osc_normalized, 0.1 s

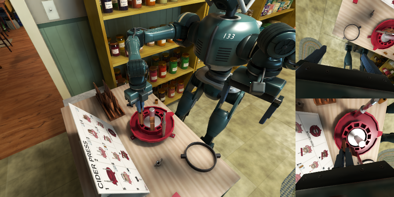R 536 -69 949, -1 0 -100, -100 8 1, 6. L 400 269 1096, 0 0 -100, 0 -100 0, 110. Base. Camera 828 327 1438, -49 -57 -66, -74 67 -4

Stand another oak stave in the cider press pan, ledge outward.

[-0.016, 0.046, -0.018, 0.005, -0.002, 0.174, 1.00, 0.000, 0.000, 0.000, 0.000, 0.000, 0.000, -1.00, 0.000, 0.000, 0.000]
